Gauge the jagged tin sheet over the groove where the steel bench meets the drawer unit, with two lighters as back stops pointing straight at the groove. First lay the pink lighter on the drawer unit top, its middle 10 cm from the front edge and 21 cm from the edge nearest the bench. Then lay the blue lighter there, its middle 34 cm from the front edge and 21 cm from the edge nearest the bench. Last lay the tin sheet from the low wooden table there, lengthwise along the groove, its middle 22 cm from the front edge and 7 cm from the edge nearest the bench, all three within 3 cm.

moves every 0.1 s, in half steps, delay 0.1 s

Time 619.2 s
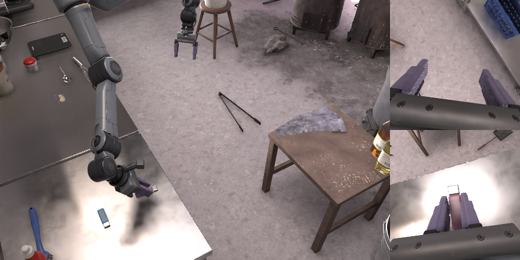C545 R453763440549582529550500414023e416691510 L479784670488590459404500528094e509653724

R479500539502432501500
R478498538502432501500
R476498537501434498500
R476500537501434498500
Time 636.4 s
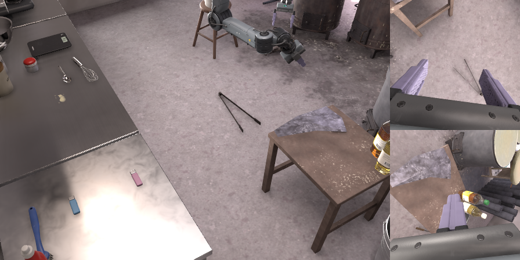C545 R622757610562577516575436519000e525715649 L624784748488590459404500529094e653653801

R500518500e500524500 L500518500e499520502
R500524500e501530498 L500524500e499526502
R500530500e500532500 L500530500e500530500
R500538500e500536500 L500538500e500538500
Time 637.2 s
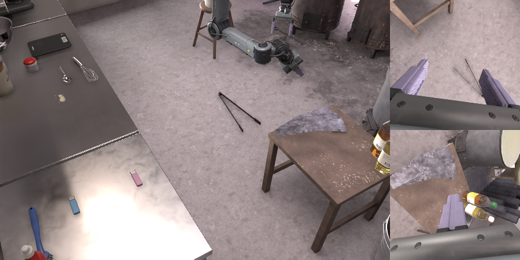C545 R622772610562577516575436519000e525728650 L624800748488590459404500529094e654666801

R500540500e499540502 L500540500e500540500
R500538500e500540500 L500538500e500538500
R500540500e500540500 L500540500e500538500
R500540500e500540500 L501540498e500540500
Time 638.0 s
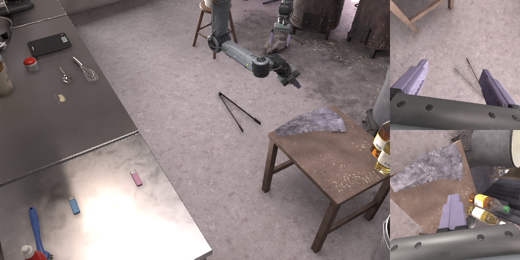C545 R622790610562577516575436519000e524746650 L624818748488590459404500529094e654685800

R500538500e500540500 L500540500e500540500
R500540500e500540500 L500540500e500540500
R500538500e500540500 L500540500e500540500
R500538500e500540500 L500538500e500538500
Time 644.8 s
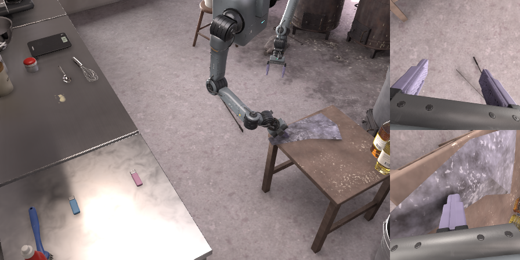C545 R617866597563576517573435520000e521808640 L624876748488590459404500529094e654745801

R471508467
R481508480
hold
hold
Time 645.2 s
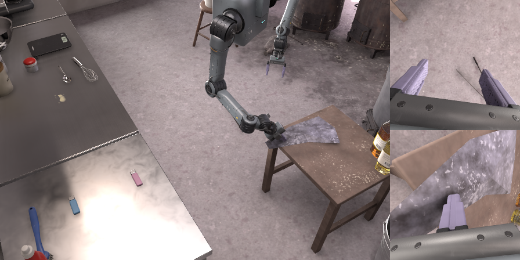C545 R613866592563576517573435520000e520807636 L624876748488590459404500529094e653745801

R488498497
R479488492501502498510
R460476486502502486500
R443472480506500472523e436488485
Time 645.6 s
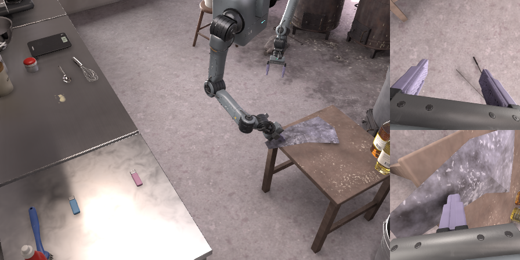C545 R608863590567573517570431518000e516807636 L624876748488590459404500529094e654745801

R428482475511500459500e411478465
R417492470514500451527e408470452
R421498472513498449500e427470444
R433504477513498449505e456474433
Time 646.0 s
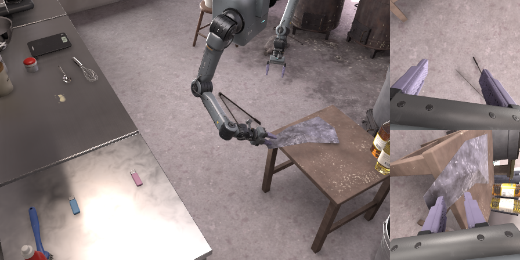C545 R593861585584549523547413512034e501803629 L623876748488590459404500529094e654745801

R458512485513500453500e488480426
R482518491511500459500e520484419
R491522496510502465500e547486409
R499520497507502475500e562488421
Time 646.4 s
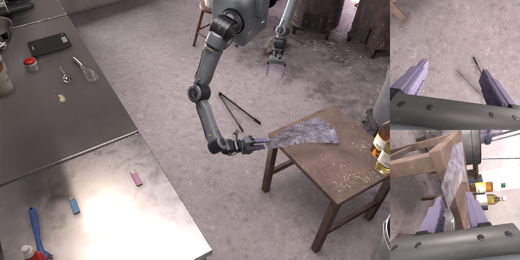C545 R585864582595515526515401504040e498798613 L624876748488590459404500529094e653745801

R511518501506502483500e568490435
R518516504504500486503e569490446
R526512506502500490500e549496470
R544506510
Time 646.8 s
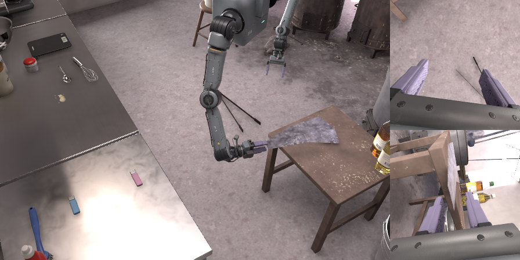C545 R588868582597501525501400500040e513796598 L624876748488590459404500529094e654745801

R554504517
R557502520
R547502513
R532500508
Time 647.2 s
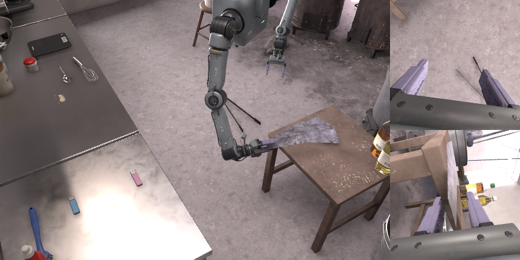C545 R599868586597500525500400500043e519798599 L624876748488590459404500529094e653745801

R514500502
R502502501
hold
R500500500
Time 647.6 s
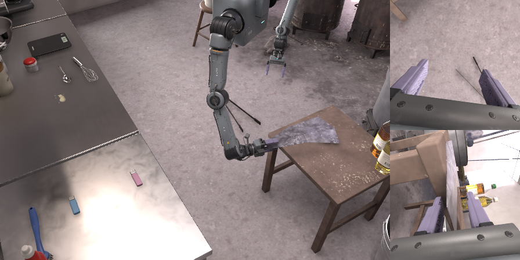C545 R602868586597500525500400500043e521798600 L624876748488590459404500529094e653745801

R500500500500500500460
R500500500500500500460
R500500500500500500460
hold
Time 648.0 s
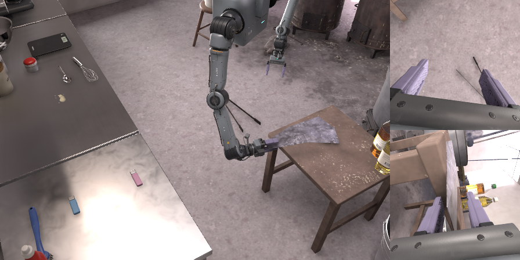C545 R602868586597500525500400500043e521798600 L624876748488590459404500529094e653745801

hold
R500500500500500500473
hold
hold
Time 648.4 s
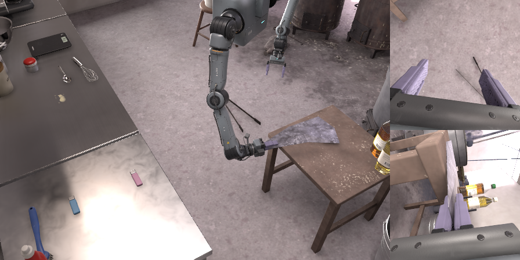C545 R602868586597499525499400499007e521798600 L624876748488590459404500529094e653745801

hold
R502498501
R502486501
R499468497e439514549
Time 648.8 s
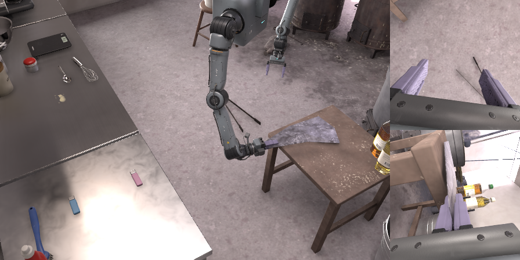C545 R602866587597497525498400499006e521799600 L624876747488590459404500529094e654745801

R493446492498502504500e421514569
R483426483500510500500e427512581
R476404467503522495500e436508594
R469392448502532492500e448504601
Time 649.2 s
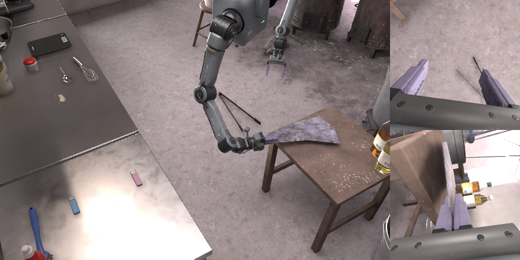C545 R599851582598504517504400500006e502802621 L623876748488590459404500529094e654745801

R458392434500538491500e465502598
R448394427500540491500
R444394427500540491500
R442396426497542492500
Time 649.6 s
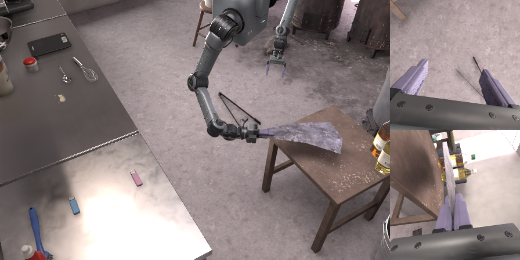C545 R589831569599503489503400499006e496802639 L624876748488590459404500529094e654745801

R441398428497542492500
R441398428499544493500
R438398429498546495500
R436400430496546494500
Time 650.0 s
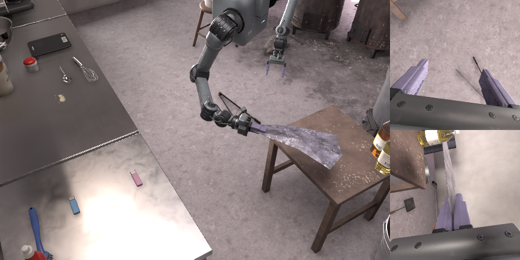C545 R575809552589503455503400499006e499801655 L624876748488590459404500529094e654745801

R433400431496544494500
R430400432496544494500
R426402432494544493500
R421406432494546495500
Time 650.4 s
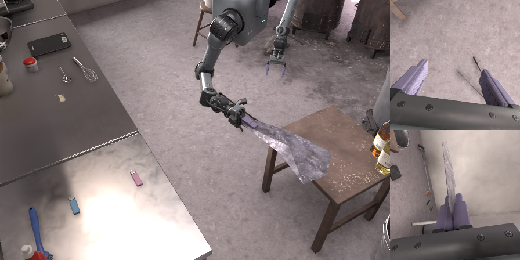C545 R557786535563503422502400498006e508802661 L624876748488590459404500529094e653745801

R417412432495548496500
R412416434495548496500e549520461
R408420437493548497500e552520450
R405426438492548498500e555516440
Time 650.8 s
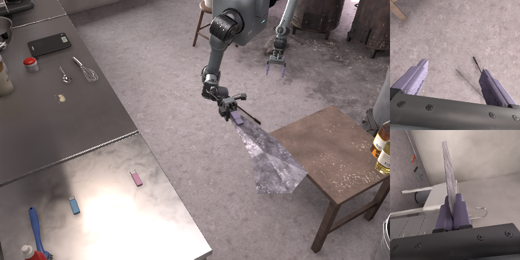C545 R536768521528503404501400497006e517806653 L624876748488590459404500529094e653745801

R403434439494548499500
R401440442494548499500
R399448446494550499500
R400454449493550501500
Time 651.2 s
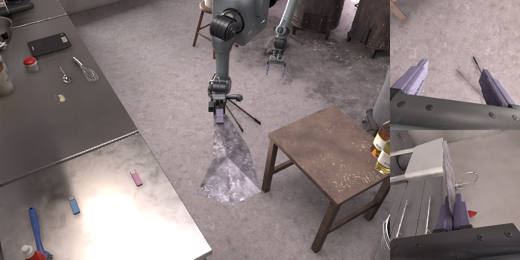C545 R516756510494502400500400498006e529808640 L624876748488590459404500529094e653745801

R399462452495550502500
R395468455495550502500
R393476459495550502500
R391482464496550505500
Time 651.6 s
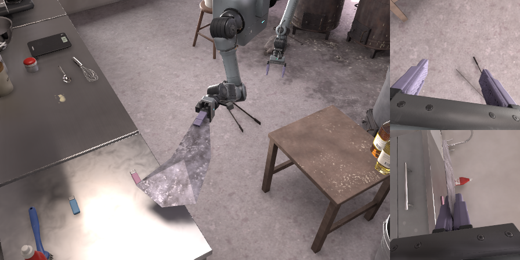C545 R493750501455502411498400498006e546803617 L624876748488590459404500529094e654745801

R394488468497550505500e494464413
R395492470496548505500
R391496469496546505500
R387500469497544505500
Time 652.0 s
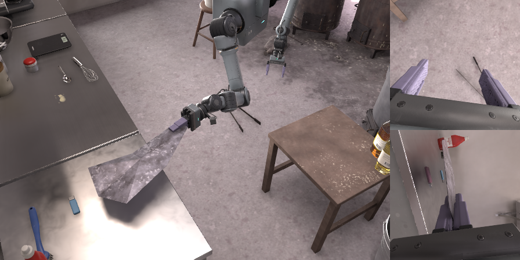C545 R468749494424502435498400499006e548794596 L624876748488590459404500529094e653745801

R382506469497540505500
R382510469497538505500
R394510472499534506500
R416508476499526506500
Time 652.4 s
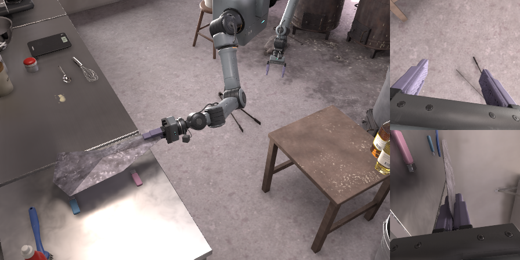C545 R442753489406502465498400499006e540781577 L624876748488590459404500529094e653745801

R446504483499514506500
R472498489499506506500
R489496495
hold
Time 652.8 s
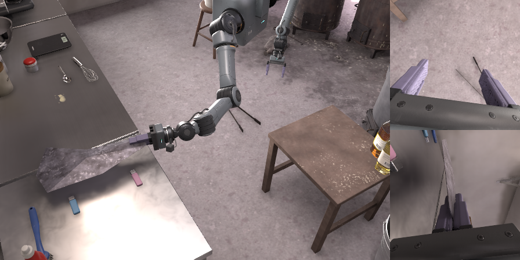C545 R432755486403502475498400499006e532770568 L624876748488590459404500529094e653745801

hold
hold
R499494497497500507500
R499496497
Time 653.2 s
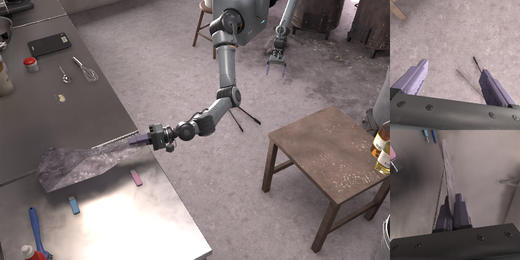C545 R432754486403502475498400499006e532770568 L624876748488590459404500529094e654745801

R496504498498502504500
R495512497499504502500
R490518498500504500500
R490524498499504497500
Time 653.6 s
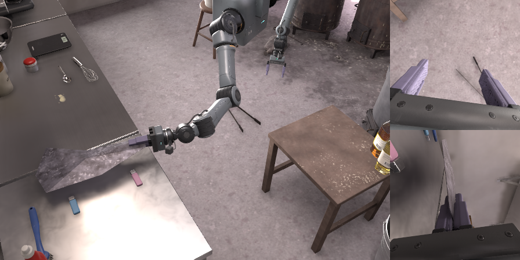C545 R431757486403502477498400499006e531769567 L624876748488590459404500529094e653745801

R494526499499502497500
R498522499499500497500
R501516498500500500500
R501510498499500502500
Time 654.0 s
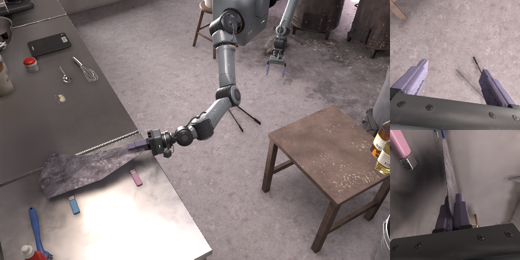C545 R430762486403508478492400499006e531768566 L624876748488590459404500529094e653745801

hold
R498500499500500500500
hold
hold
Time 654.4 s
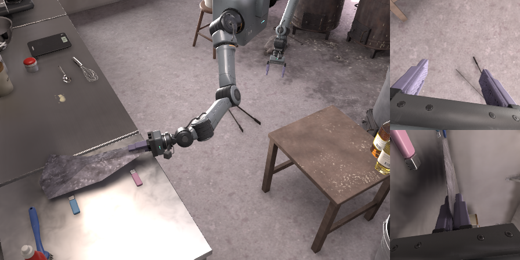C545 R430763485403508479493400498006e531768566 L624876748488590459404500529094e653745801

R500500500501500498540
R500500500501500498540
R500500500501500498540
R500500500501500498540
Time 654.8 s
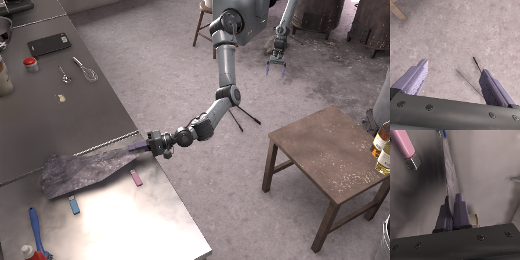C545 R430763485403508479492400498011e531768566 L624876748488590459404500529094e653745801

R500500500498500499530
hold
hold
hold
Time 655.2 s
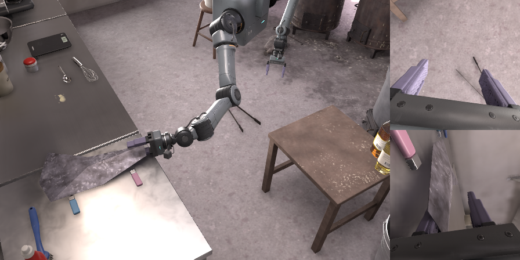C545 R430763485403508479492400499049e531768566 L624876748488590459404500529094e653745801

R498498499501500498500
R498500499502500496500
R498504499502500490500
R498508499505500480500
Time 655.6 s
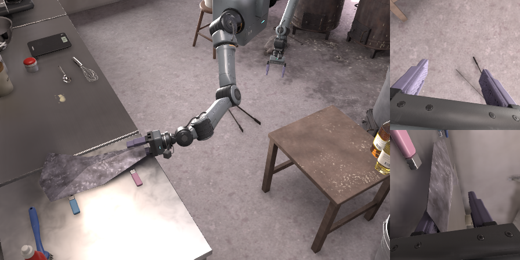C545 R430764485403511479489401497049e531767566 L624876748488590459404500529094e653745801

R498510499506500474500
R498512499506500469500
R498514499507500466500
R502512501508500464500
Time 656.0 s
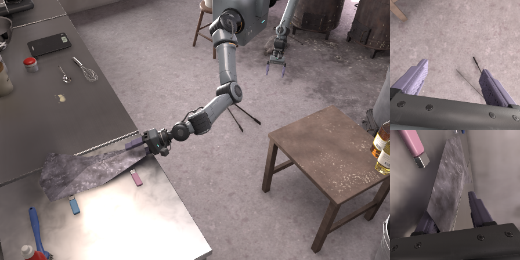C545 R429766485407532480469405493049e532760562 L624876748488590459404500529094e653745801

R508510502507500466500
R518508504506500468500
R526506506506500472500
R531504506505500480500
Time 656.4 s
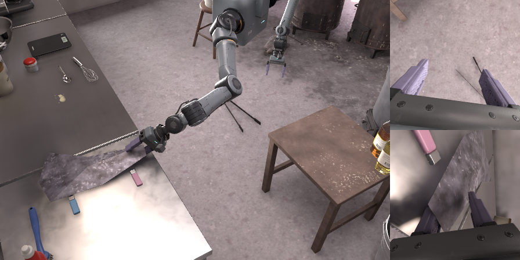C545 R433769486420557482445418488048e530746557 L624876748488590459404500529094e653745801

R532500506503502488500
R534500507501502494500
R536498508499500497504
R540490508
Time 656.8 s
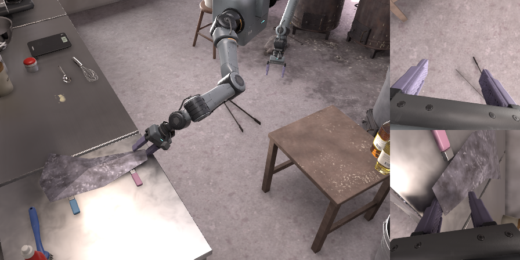C545 R439769488423562483440421487048e533744556 L624876748488590459404500529094e653745801

R546478511501500503516
R555462510499500506500e554500508
R563450512499500506513e574478508
R564446515499500506500e581466511
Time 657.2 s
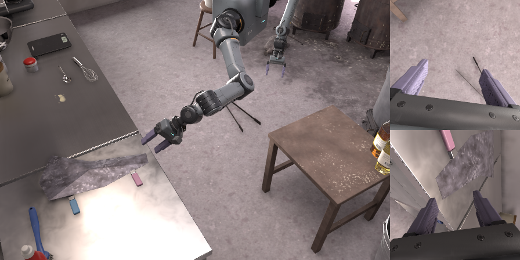C545 R452761490421559482443419487077e548744558 L624876748488590459404500529094e653745801

R558450514499502506503e569466513
R540464510e543478511
R520478505499500502500
R505490503499500502500
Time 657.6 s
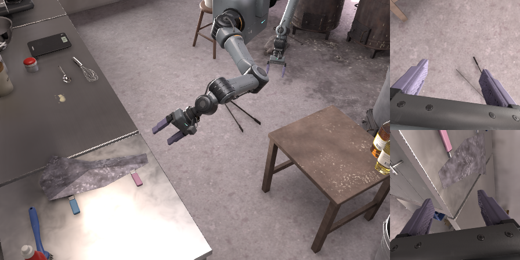C545 R462753492419556482445417488080e557739560 L624876748488590459404500529094e653745801

R503498499
hold
hold
hold
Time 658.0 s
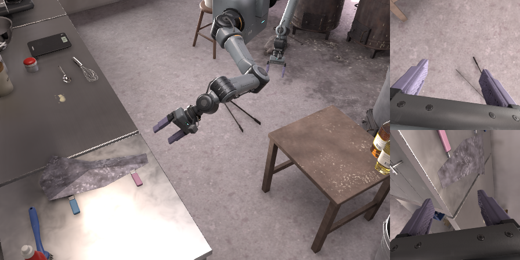C545 R462752492419556482445417488080e558739561 L624876748488590459404500529094e654745801

hold
hold
hold
hold
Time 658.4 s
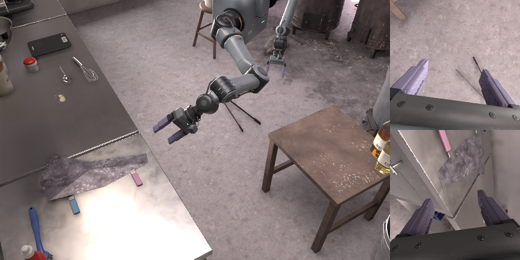C545 R462752492419556482445417488080e558739561 L624876748488590459404500529094e654745801

hold
hold
hold
hold
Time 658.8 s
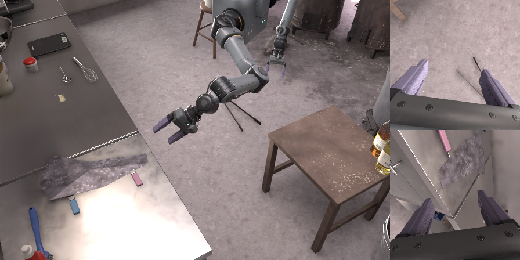C545 R462752492419556482445417488080e558739561 L624876748488590459404500529094e654745801

hold
hold
hold
hold
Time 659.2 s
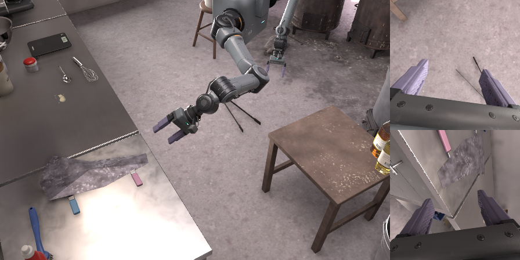C545 R462752492419556482445417488080e558739561 L624876748488590459404500529094e654745801

done
